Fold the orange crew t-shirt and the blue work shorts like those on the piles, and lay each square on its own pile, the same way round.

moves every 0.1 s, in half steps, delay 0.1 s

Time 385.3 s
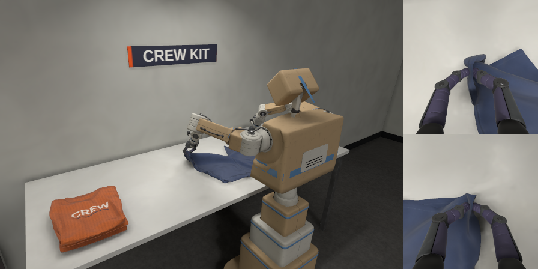C521 R594690709484586549596502528001t500491646i500508647e648605648 L477685633471581550587500550000t500508646i500491647e495603547

R493532509510494501500t500515493i500479489 L506516531511504505500t500481490i500527484
R493528507510494501500 L507516527511502505500t500485493i500521489
R496522504508496501500 L508510521509502505500
R498514502506498501500 L507506513508502503500
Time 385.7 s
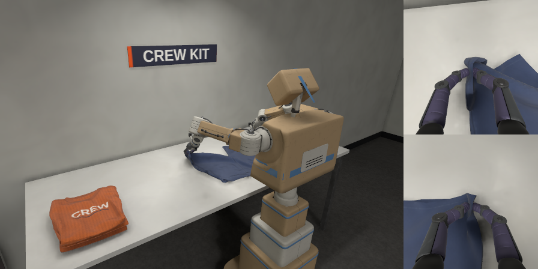C521 R592697711482582554595500532001t500491646i500508647e647612647 L478689639469576557588500548000t500508646i500491647e497608550

R500506500 L503500506
L502500500
hold
hold
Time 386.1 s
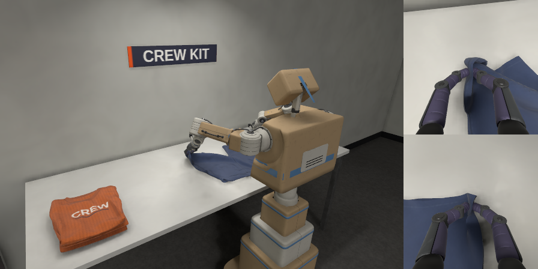C521 R592699712481581555595500533001t500491646i500508647e646614647 L478690641469575559588499547000t500508646i500491647e498610550

hold
R500502496t500513494i500481491
R500504496t500501497i500495496
Rt500487499i500512499
R502498498t500482500i500520500
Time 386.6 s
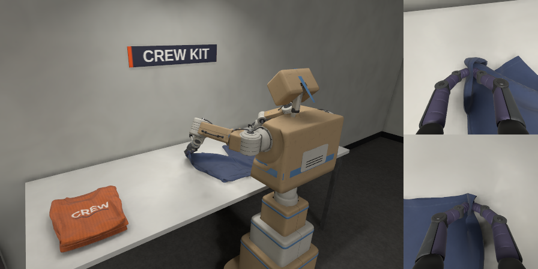C521 R592700711481581555595500533002t500489646i500508646e646614647 L478690641469575559588499547000t500508646i500491647e498610550

Rt500481501i500522501
R502494496t500490501i500513501
Rt500497500i500505500
hold
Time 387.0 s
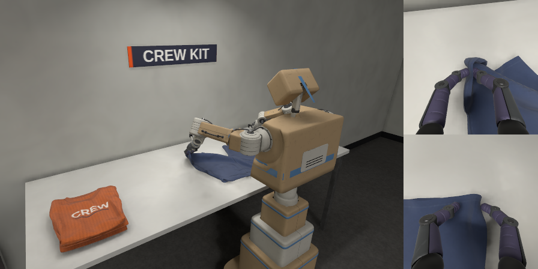C521 R592700711481581555595500533041t500471646i500528647e646614647 L478690641469575559588499547000t500508646i500491647e498610550

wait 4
R502494496
hold
hold
hold
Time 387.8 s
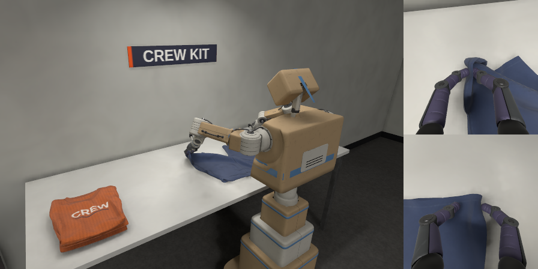C521 R592699711481581555595500533040t500471646i500528647e646614647 L478690641469575559588499547000t500508646i500491647e498610550

R505478491
R510456483
R517434474
R519424462498500500500
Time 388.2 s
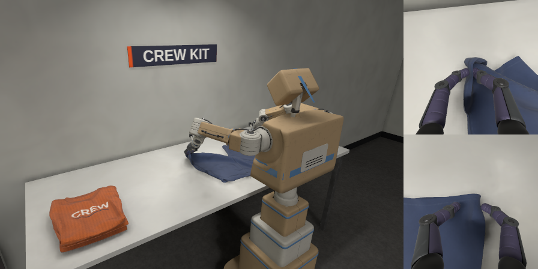C521 R593694709481581555594500533040t500471646i500528647e649610648 L478690641469575559588499547000t500508646i500491647e498610550

R516418453492498499500
R512420447486498498500
R505426440484500498500
R498432435484500498500
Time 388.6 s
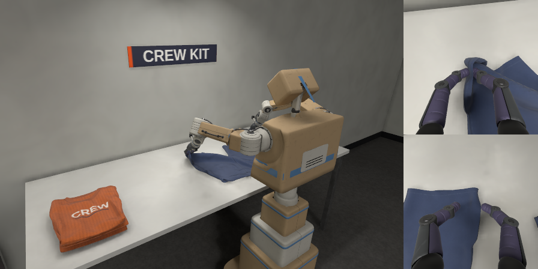C521 R596678700480584551594502534040t500471646i500528647e657598649 L478690641469575559588499547000t500508646i500491647e498610550

R488434428484500498500
R483438425484500498500
R477446423484500498500
R473452420484500498500
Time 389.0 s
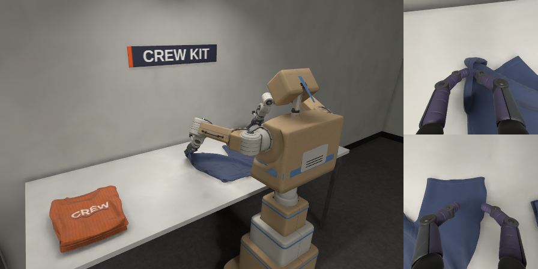C521 R593666686481589542594505534040t500471646i500528647e658589648 L478690641469575559588499547000t500508646i500491647e498610550

R469458418486500498500e466466480
R465462417486500498500e461456473
R467468422488500499500e459458471
R470474430488500499500e463464471
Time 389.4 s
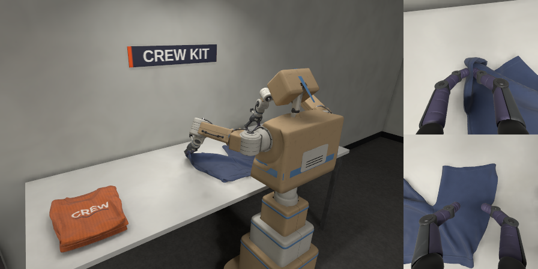C521 R587658670481592534594507533040t500471646i500528647e653582644 L478690641469575559588499547000t500508646i500491647e498610551

R476482445490500499500e470476478
R483488460
R492494479
R499496490
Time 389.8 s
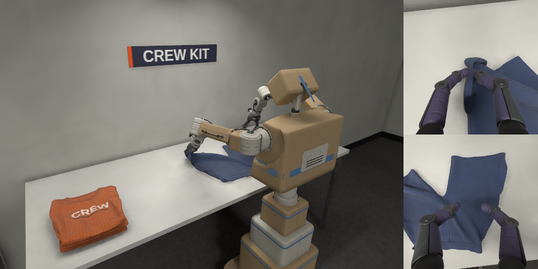C521 R582655660482594530594508533040t500471646i500528647e647576639 L478690641469575559588499547000t500508646i500491647e498610551

hold
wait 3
R502498500
hold
hold
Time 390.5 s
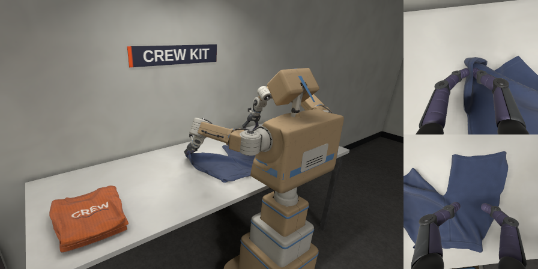C521 R582655659482594529594508533040t500471646i500528647e647575639 L478690641469575559588499547000t500508646i500491647e498610551

R502498498
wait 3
B500501499
L502496496500498502500 B500502497
L501496494 B499504496
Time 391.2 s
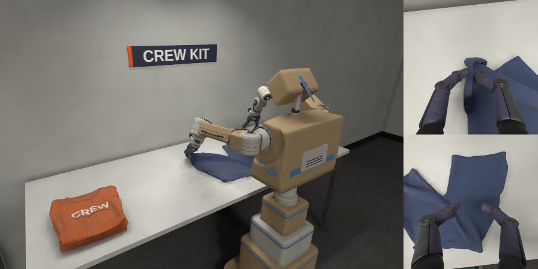C521 R582655660482594529594508533040t500471646i500528647e647576639 L478690641469575559588499547000t500508646i500491647e498610551

L501496494500498500500 B499505494
L499496492500496500500 B499506493
L501496492500496500500 B498508491
L501498492500496500500 B498509490
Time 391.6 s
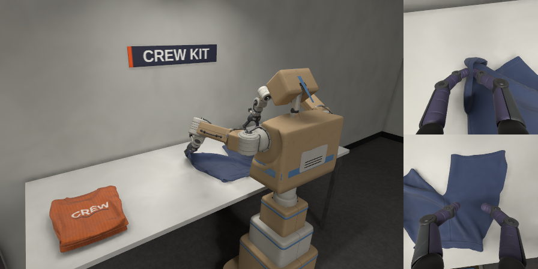C521 R582655659482594530595508531040t500471646i500528647e647576637 L478690641468574559588500548000t500508646i500491647e497610551

L499498490500496500500 B498510489
L499498490500494500500 B498511488
L499496490500494500500 B498512487
L497496488500494500500 B498513486
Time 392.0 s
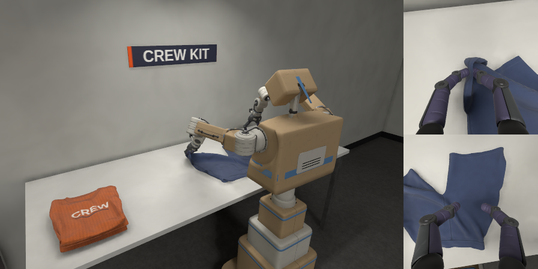C521 R583655657483594530596508528040t500471646i500528647e647576633 L478690641468575559588500548000t500508646i500491647e494610551

L499496488500494500500 B497514484
L500496486500494500500 B497515483
L498496486500494500500 B497516483
L497498488500492500500 B497516482
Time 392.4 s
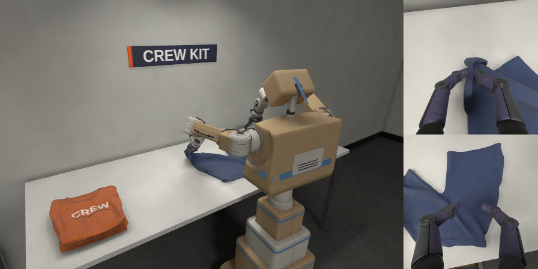C521 R584655654484594531597508524040t500471646i500528647e647576628 L478690641469575559588500547000t500508646i500491647e490609552

L497498488500492500500 B497516481
L500496486500492500500 B497517481
L500496486500492500500 B496517481
L498496486500492500500 B496518480
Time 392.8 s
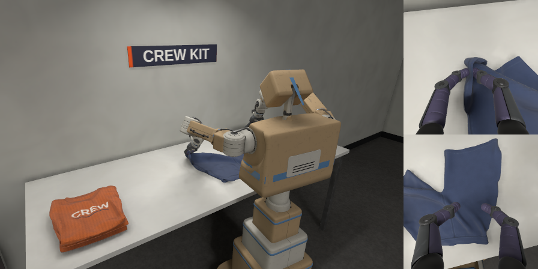C521 R586655651486594532598508518040t500471646i500528647e647576621 L478690641469575559588500548000t500508646i500491647e486609554

L498496486500492500500 B497518480
L498496486500492500500 B497518481
L498498486500492502500 B497518481
L498498486500492502500 B497517481
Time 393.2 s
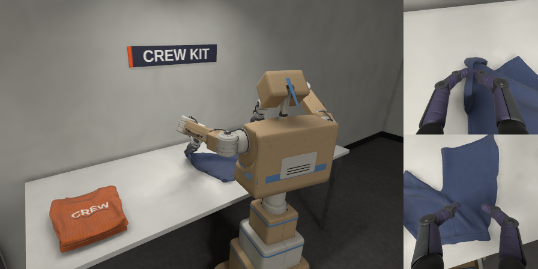C521 R587655647488594532599508513040t500471646i500528647e646576614 L478690641469575559588499548000t500508646i500491647e481609555

L500496486500492500500 B497517480
L498496486500492500500 B496517481
L498496486500492500500 B496516482
L498496486500492500500 B497516482
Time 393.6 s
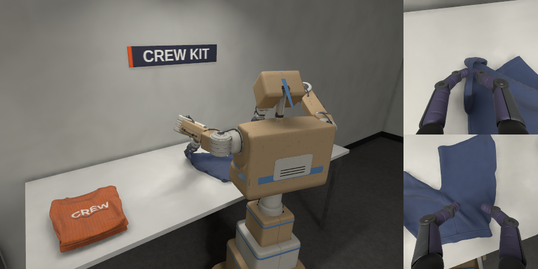C521 R588655643490594533599508507040t500471646i500528647e645576607 L478690641468575559588500548000t500508646i500491647e477609558

L499498488500494500500 B498515483
L499498490500494500500 B497515484
L499498488500494500500 B497514485
L499496488500494500500 B498512486
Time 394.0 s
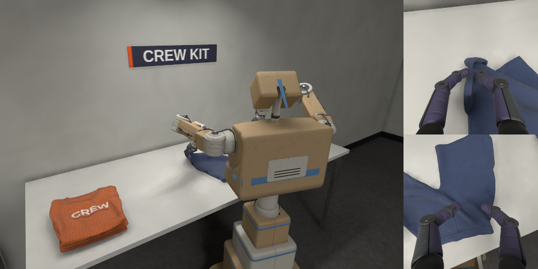C521 R588655640491594533600508503040t500471646i500528647e644576601 L478690641469575559588500547000t500508646i500491647e473609560

R502498498500500502500 L499496490500494500500 B498511487
L499498492500496502500 B498510488
R502498498 L501496492500496502500 B498510490
R500496496 L499496492500496500500 B498509491
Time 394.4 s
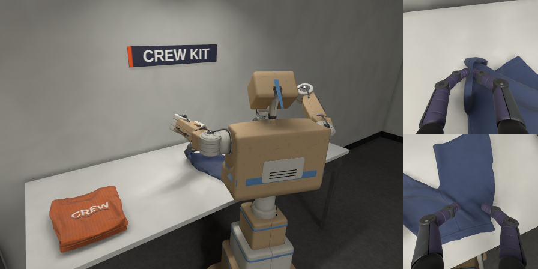C521 R589655638492594534600509499040t500471646i500528647e644576597 L478690641469574559588500547000t500508646i500491647e471609562

L499496492 B498507492
L499496494500498500500 B499505494
L502496496 B499504495
L502496496500498500500 B500503496
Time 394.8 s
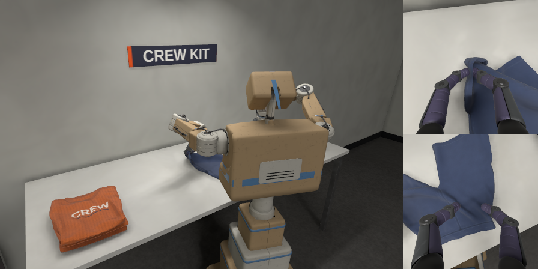C521 R589655636492594534600509497040t500471646i500528647e643576594 L478690641469575559588500547000t500508646i500491647e469609563

hold
L502496498 B500501499
L504498498 B499501499
L502498496500498500500 B498502498
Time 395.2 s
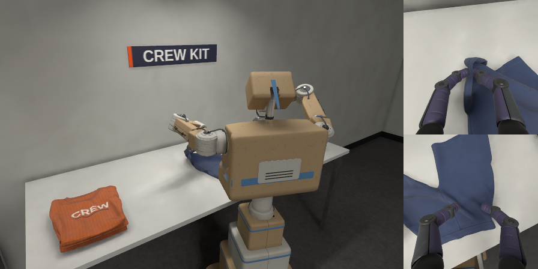C521 R589655636493594534600509496040t500471646i500528647e643576593 L478690641469575559588500547000t500508646i500491647e469609564

B498503496
L498496498500498500500 B498504494
L496496498500498500500 B497506493
L496496498500496500500 B496507492
